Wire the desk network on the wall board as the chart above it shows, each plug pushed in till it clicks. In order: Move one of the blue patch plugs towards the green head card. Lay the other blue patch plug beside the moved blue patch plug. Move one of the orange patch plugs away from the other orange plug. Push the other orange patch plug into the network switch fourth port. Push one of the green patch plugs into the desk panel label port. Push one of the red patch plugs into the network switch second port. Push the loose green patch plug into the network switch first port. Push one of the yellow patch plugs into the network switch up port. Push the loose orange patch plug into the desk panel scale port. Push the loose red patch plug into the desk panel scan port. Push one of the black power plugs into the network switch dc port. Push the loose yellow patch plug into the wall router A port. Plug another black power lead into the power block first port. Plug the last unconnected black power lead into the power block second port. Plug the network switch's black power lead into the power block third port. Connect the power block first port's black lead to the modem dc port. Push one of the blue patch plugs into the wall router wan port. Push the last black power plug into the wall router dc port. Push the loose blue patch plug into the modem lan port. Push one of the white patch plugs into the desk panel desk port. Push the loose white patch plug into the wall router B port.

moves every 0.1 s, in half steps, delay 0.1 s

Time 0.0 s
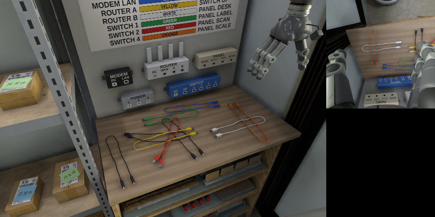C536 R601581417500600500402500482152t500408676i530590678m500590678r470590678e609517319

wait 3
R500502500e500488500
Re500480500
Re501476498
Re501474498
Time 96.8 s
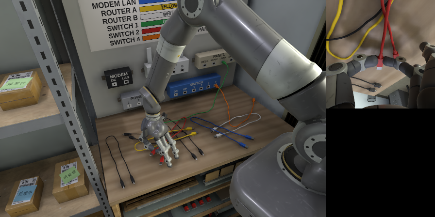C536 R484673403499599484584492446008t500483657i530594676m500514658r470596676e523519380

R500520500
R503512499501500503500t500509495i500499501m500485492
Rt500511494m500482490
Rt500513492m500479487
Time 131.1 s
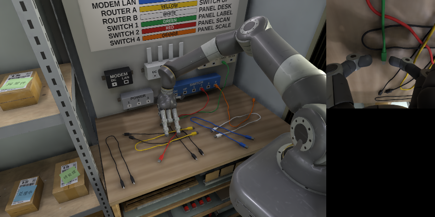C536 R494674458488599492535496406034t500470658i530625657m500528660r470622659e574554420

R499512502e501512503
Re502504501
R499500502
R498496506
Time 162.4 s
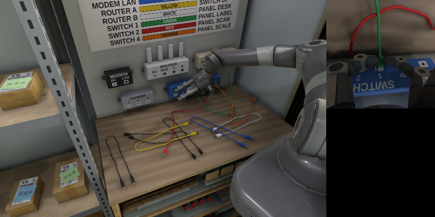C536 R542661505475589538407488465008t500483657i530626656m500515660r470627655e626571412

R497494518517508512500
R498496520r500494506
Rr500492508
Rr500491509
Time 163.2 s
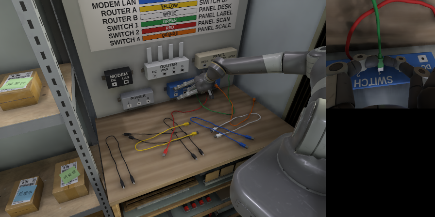C536 R541660506470580551407487466008t500483657i530626656m500515659r470630652e632574408

R506496506
R511490491491504495500
R518486474481502488500e490462505
R523486455473496479500r500502498e481446509
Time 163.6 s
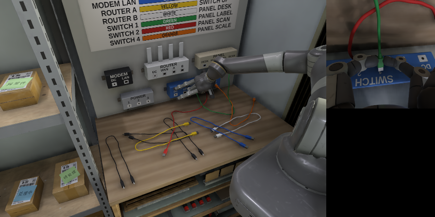C536 R542659505471582550407487466008t500483657i530626656m500515660r470627655e633572408

R529486442468486473500r500502498e479444508
R537492434468472475500
R545504428471460480500
R549510429474456483500e514478488
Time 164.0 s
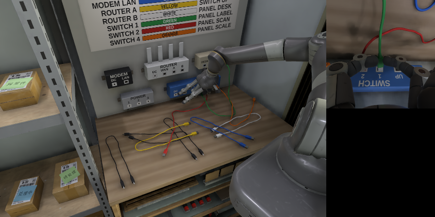C536 R549657493482594529410496457008t500483657i530626656m500515660r470626656e631561409

R543516436478458485500e511490491
R531532453485464489500
R519548472490472493500
R508558488495478496500
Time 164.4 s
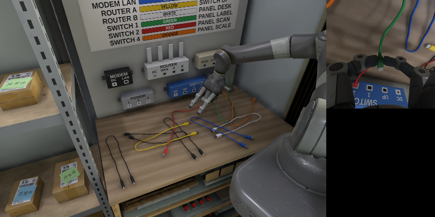C536 R558661479486598510427497432008t500483657i530626656m500515660r470625657e633559406

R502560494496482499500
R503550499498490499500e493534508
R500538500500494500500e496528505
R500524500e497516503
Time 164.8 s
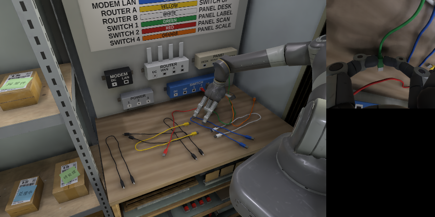C536 R559674478486599505437496423008t500483657i530626656m500515660r470625657e631566409

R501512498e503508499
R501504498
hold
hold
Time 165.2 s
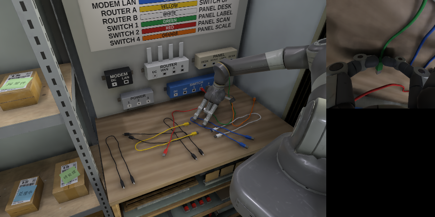C536 R559677477486599505438496422000t500486656i530626656m500509657r470625657e631568409

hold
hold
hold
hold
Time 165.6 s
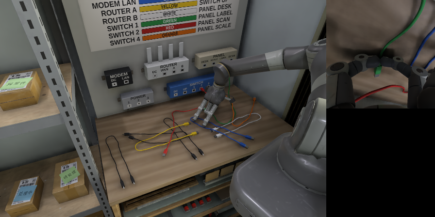C536 R559677477486599505438496422000t500486656i530626655m500509657r470625657e631568409

hold
R494498506501502498500t500493503i500499501m500510504r500500499
R488498513501506498500t500489503m500515504
R488500511500508500500t500488503m500517504r500501499
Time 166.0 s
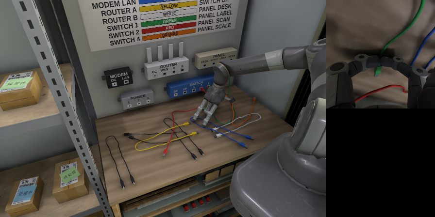C536 R559677478487599506437496422000t500486656i530626655m500509657r470624657e630568409

R493500508500510500500t500493501i500499501m500513502r500503497
R493500510502512501500t500498500m500502500r500503497
R492500512502510501500m500496499r500504496
R492500512500508500500t500501500r500503497
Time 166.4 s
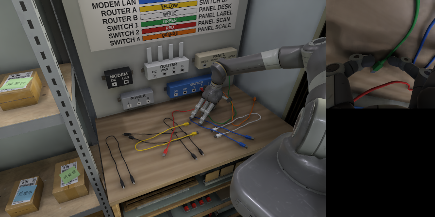C536 R557677481487599507431496427026t500476658i530625657m500526661r470621660e628568411

R495500511500508500500t500501500r500503497
R499502510t500501500
R502502507
R503502505r500503497
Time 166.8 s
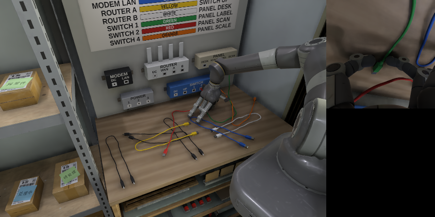C536 R555677483488599508428496431021t500477658i530625657m500521660r470619662e626569412

hold
Rr500503497
Rr500503497
Rt500500501r500503497
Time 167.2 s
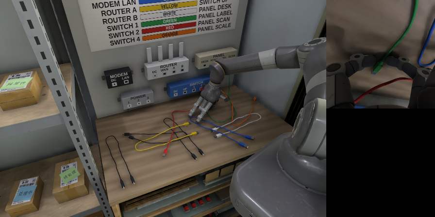C536 R556677484488599508428496431020t500478657i530625657m500521660r470617664e626569412

hold
R500500500500502500500t500498501m500501500r500505496
R498500499497516501500e503506499
R494498498497532503500
R492498500499540502500t500498501r500505496
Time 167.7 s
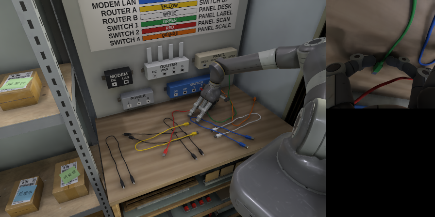C536 R556677484488599508424496435021t500477658i530625657m500521660r470618663e626569412

R491500503500540500500r500505496
R491500508500538500500e492506504
R493500508500536500500t500499500
R494500513500522500500r500502498
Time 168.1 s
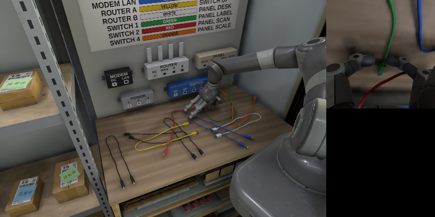C536 R554677485490599511408495461023t500476658i530625657m500522660r470623658e625569412

R493502515
R495504511t500501500
R498504506
hold
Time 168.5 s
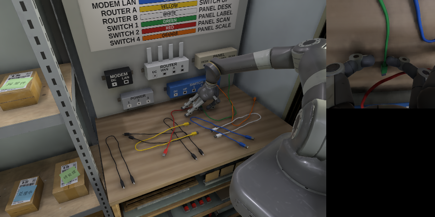C536 R553677487491599512405495470023t500476658i530625657m500522660r470623659e622570414

hold
hold
R496494499t500499501
R492486500
